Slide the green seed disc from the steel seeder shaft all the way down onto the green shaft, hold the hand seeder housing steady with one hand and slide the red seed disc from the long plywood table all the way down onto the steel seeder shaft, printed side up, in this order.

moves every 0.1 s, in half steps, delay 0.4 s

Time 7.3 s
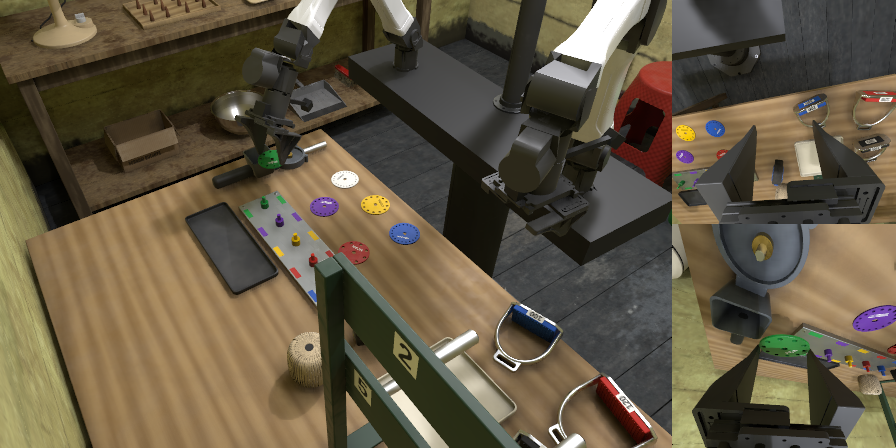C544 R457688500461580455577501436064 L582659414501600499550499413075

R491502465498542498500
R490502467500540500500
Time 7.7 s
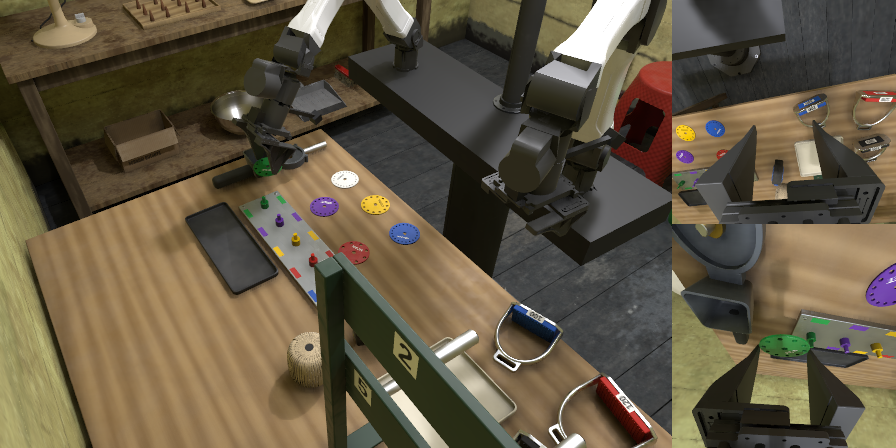C544 R456689494451580465559501419064 L582659414501600499550499413075

R495508473500526500500
R495512474500522500500
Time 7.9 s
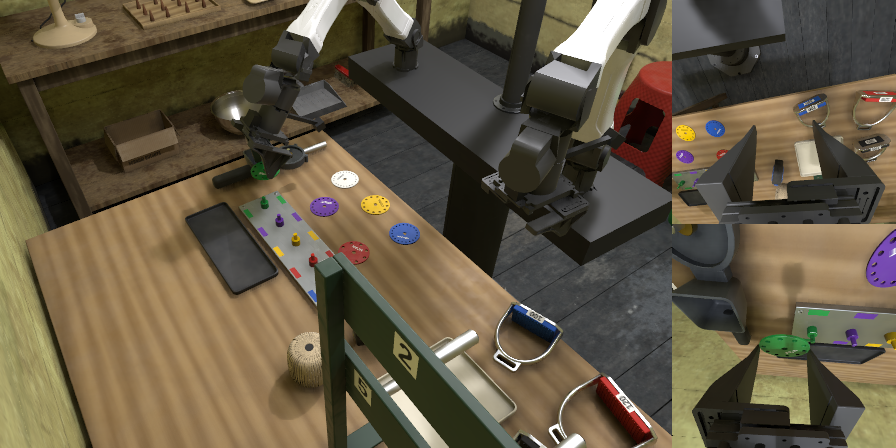C544 R454689490447580473544500410064 L582659414501600499550499413075

R495516474
R498518477
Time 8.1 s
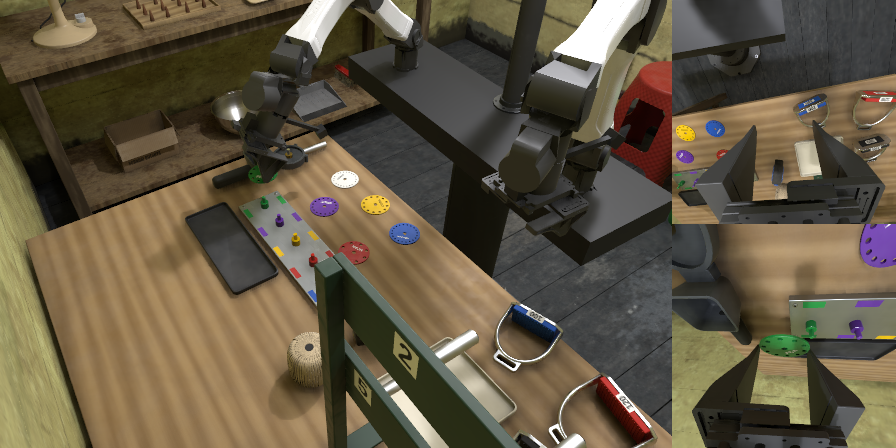C544 R454688487444580480534500406064 L582659414501600499550499413075

R501514486502502498500
hold
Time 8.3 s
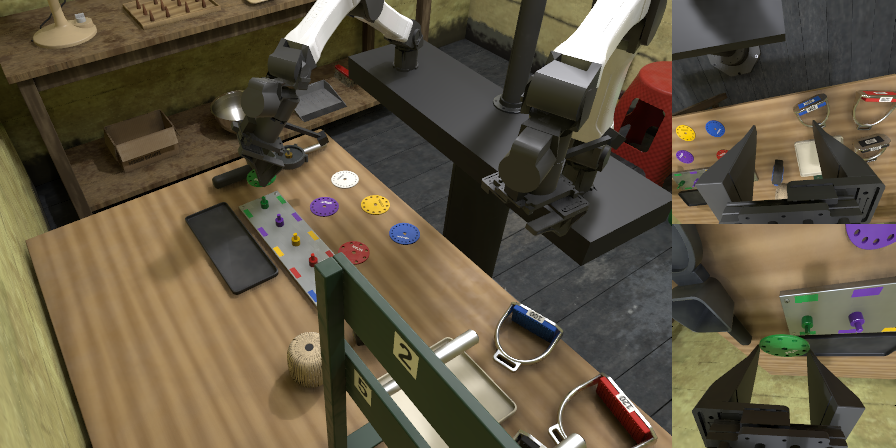C544 R453689485443580483528499404064 L582659414501600499550499413075

R500504498
hold
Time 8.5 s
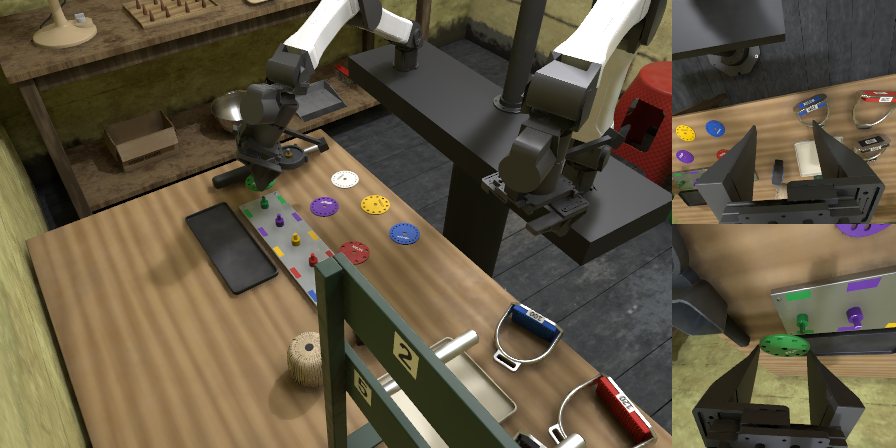C544 R453690483442580486522499403064 L582659414501600499550499413075

hold
R503508495500500502500
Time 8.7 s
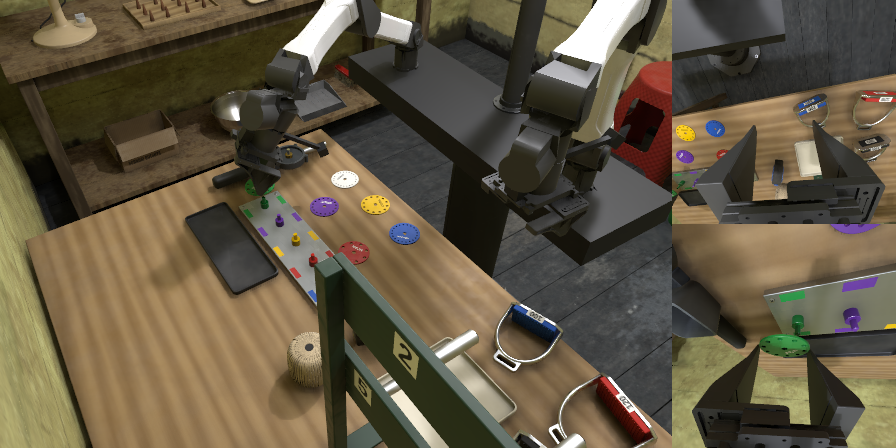C544 R453691481442581486522499402064 L582659414501600499550499413075

R508514491
R510520490497502504500
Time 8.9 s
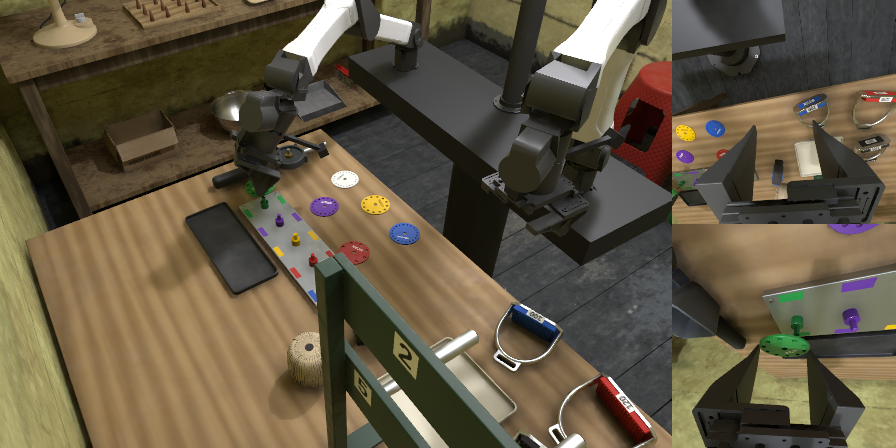C544 R453691481442581487522499402064 L582659414501600499550499413075

R510520492
R509518494497502504500
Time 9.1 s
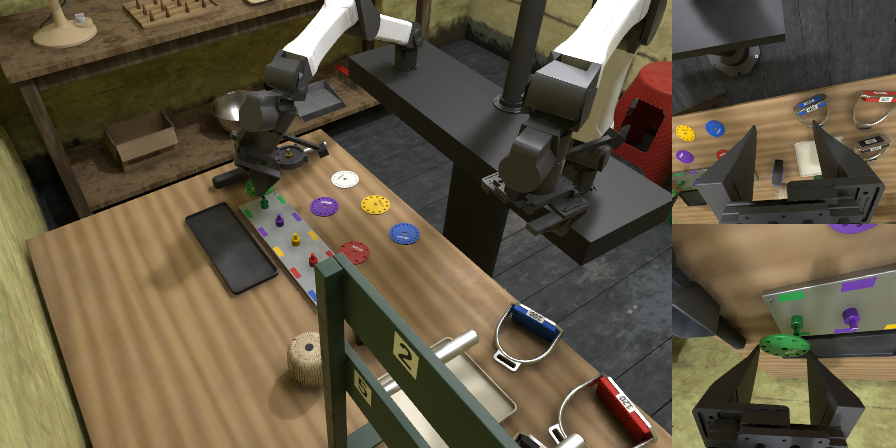C544 R453691481442581486522499402064 L582659414501600499550499413075

R506508493
R505502495497500504500
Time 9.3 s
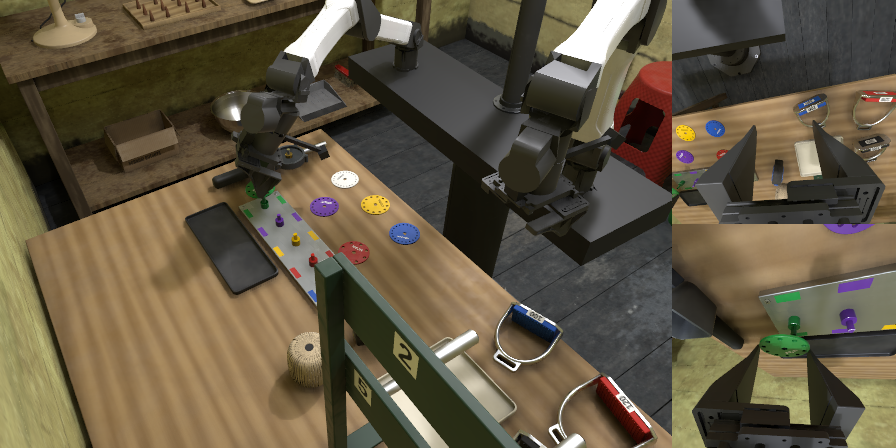C544 R453692480442580486522499402064 L582659414501600499550499413075

R503498496
hold
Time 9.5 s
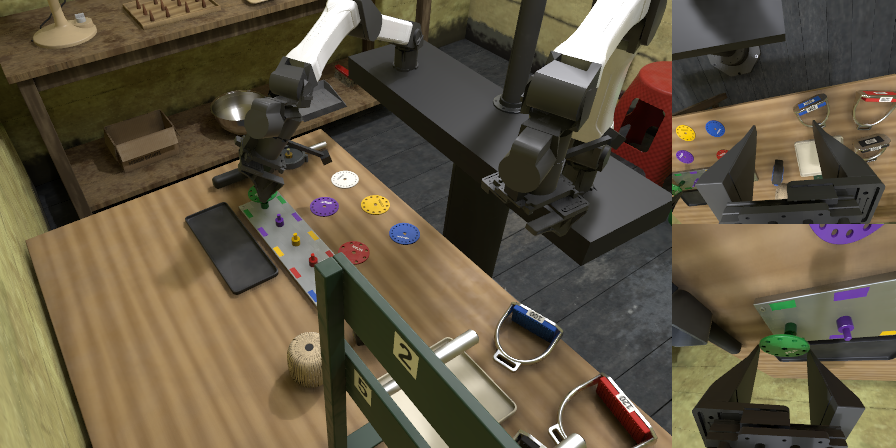C544 R454694479441580486521498402064 L582659414501600499550499413075

hold
R502500498
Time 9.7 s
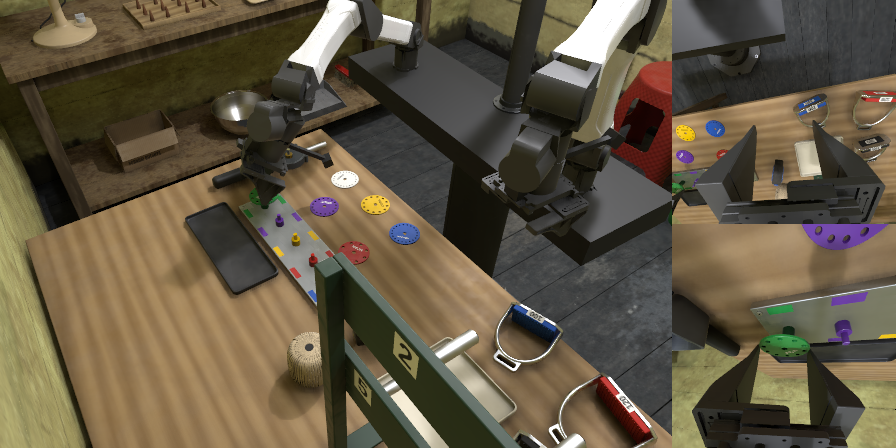C544 R455695478440579485521497402064 L582659414501600499550499413075

R502504498
R502506498
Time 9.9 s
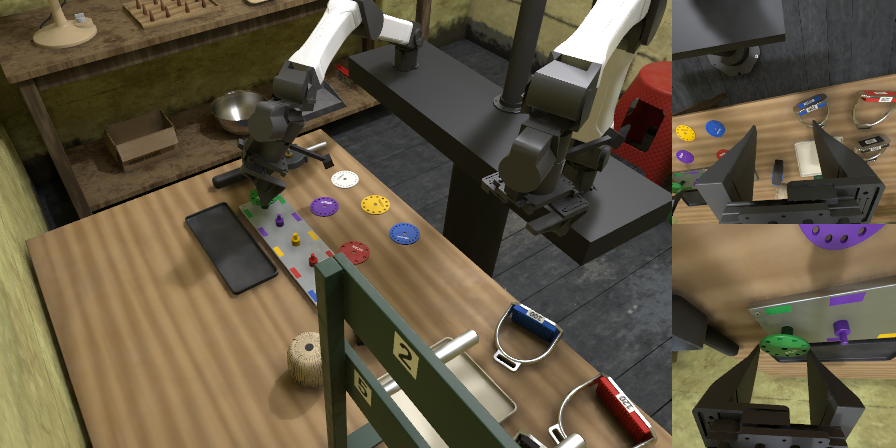C544 R455696478440578484521497402064 L582659414501600499550499413075

R501508496
R499508496
hold
R502508498
R505510507
R506514509
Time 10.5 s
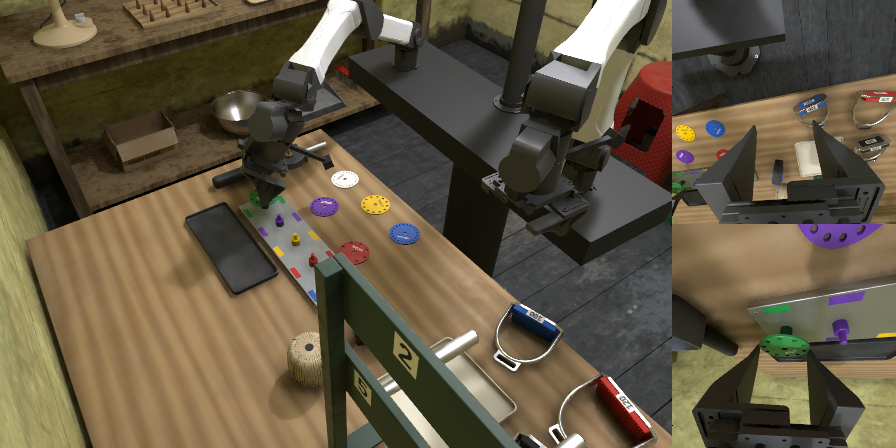C544 R455696478440578484521497402064 L582659414501600499550499413075

R507518514
R508520512
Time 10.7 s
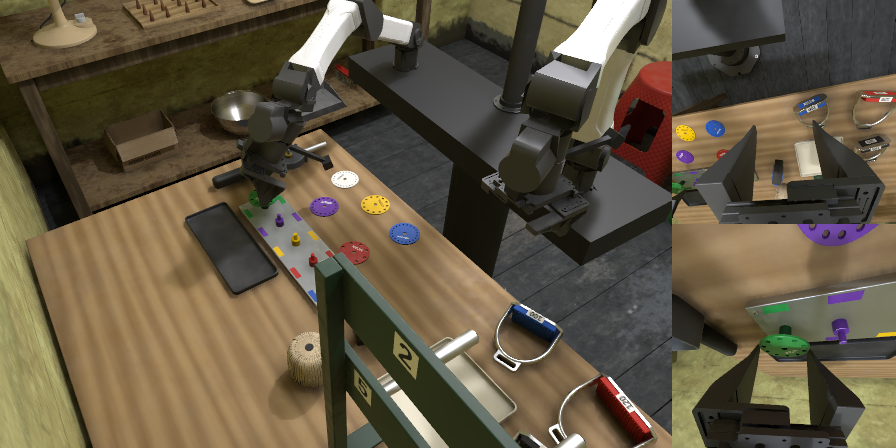C544 R454696478440578484521497402064 L582659414501600499550499413075

R508518510
R506516509
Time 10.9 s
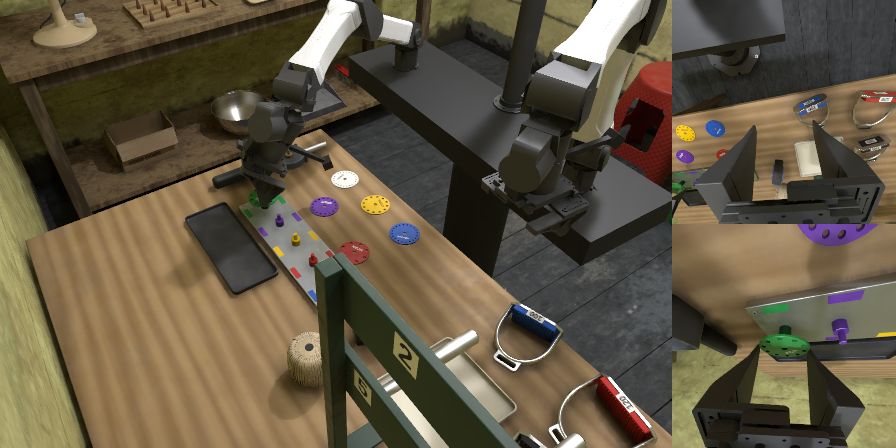C544 R454695478439578484521496402064 L582659414501600499550499413075

R504516511
R502516511
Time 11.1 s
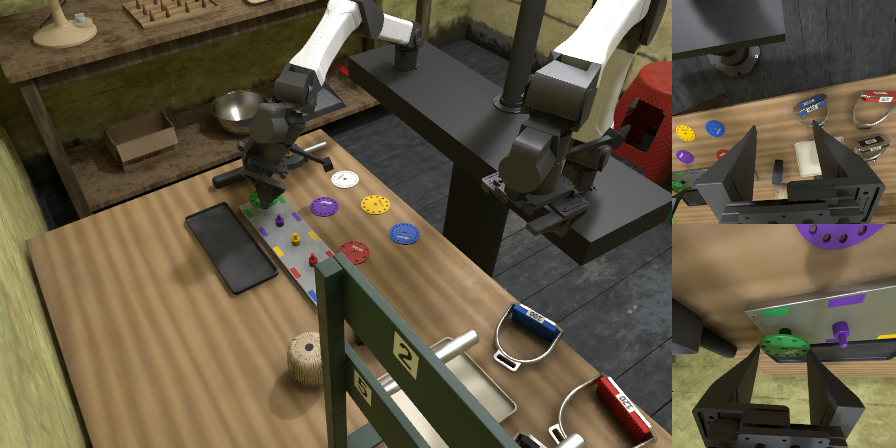C544 R454697478439577483521496402064 L582659414501600499550499413075

hold
R507516507
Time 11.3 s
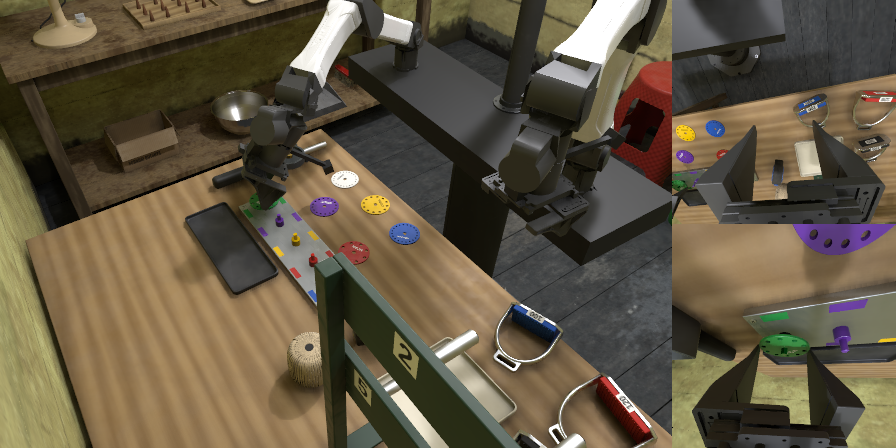C544 R455698478439577483521495402064 L582659414501600499550499413075

R507516507
R504518509
R503522507
R501524504
hold
R501520504
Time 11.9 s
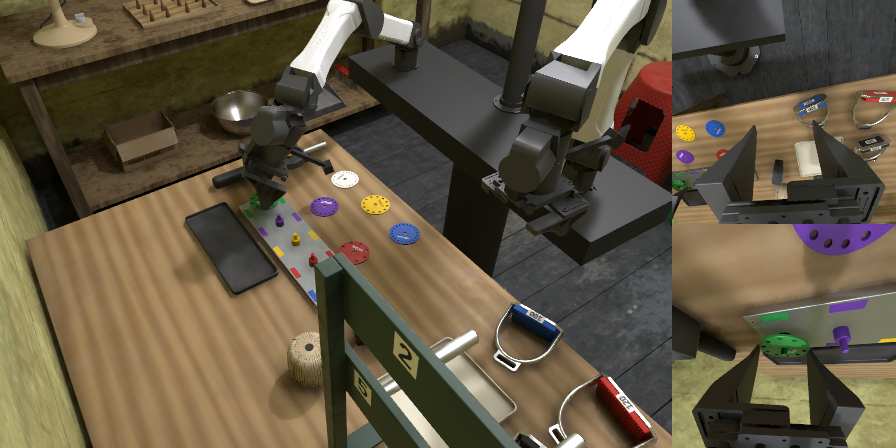C544 R455698478439577483521495402064 L582659414501600499550499413075

hold
hold
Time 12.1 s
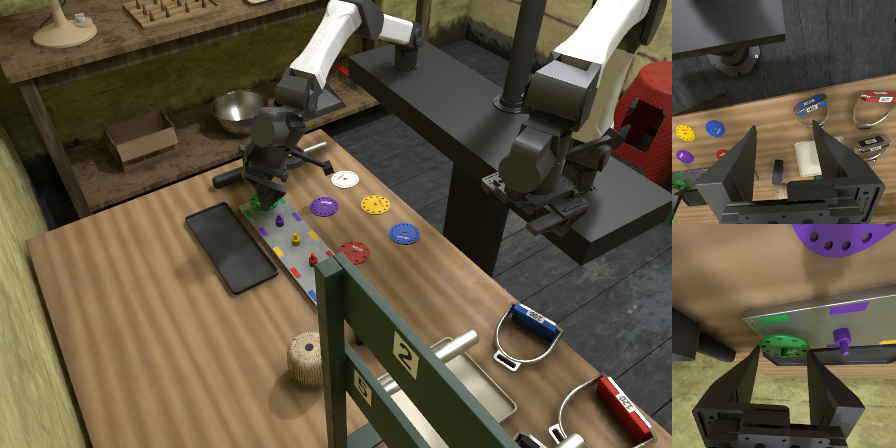C544 R455699478439577483521496402064 L582659414501600499550499413075

R502510502502500498510 L471512511496496507500
R500504502502500498511 L439526520491492514500
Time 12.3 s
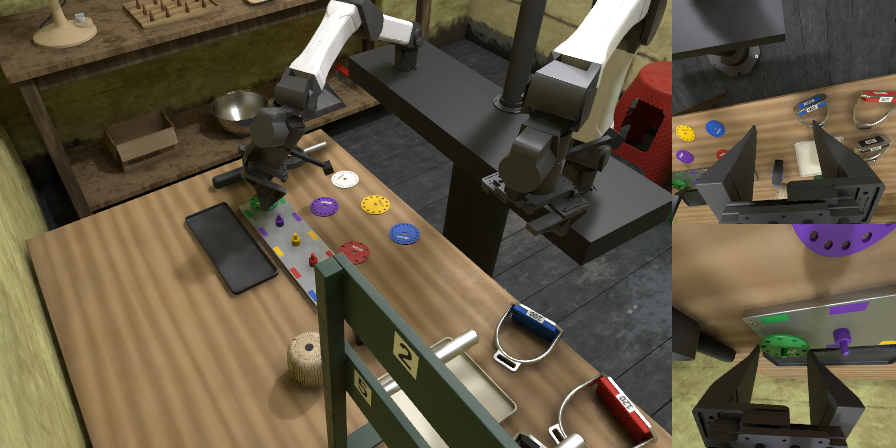C544 R454699478439578484521496402064 L582659414501600499550499413075

R502504500 L412540531488488520500
R502504500 L399546537485484523500
R502486500 L390548539483482525500
